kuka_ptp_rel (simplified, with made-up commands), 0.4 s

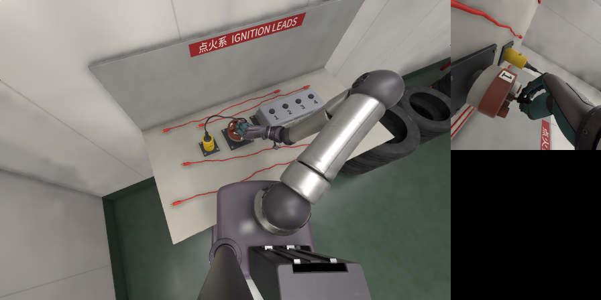R joints 42 67 19 112 -108 -64 -76, 477 71 134, 82 54 -20, -55 83 0, 5, tips 14 36 124, 24 58 126, 6 53 124, -10 40 59, -21 40 53. Torso joints 823. Base. Camera 3 151 837, 43 -1 -90, -2 -100 0

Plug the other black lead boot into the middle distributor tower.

PTP_REL {A1 -3.71, A2 -4.15, A3 -1.03, A4 -0.77, A5 -1.14, A6 2.93, A7 12.94}
GRIP(0.0)
SET_thumb({thumb_x -0.4, thumb_y 0.2, thumb_z 1.4})
SET_index({index_x 0.1, index_y -1.0, index_z 0.0})
SET_middle({middle_x 0.0, middle_y -0.6, middle_z 1.8})
SET_ring({ring_x 0.4, ring_y 0.9, ring_z -1.8})
SET_little({little_x -0.3, little_y 0.8, little_z -1.3})
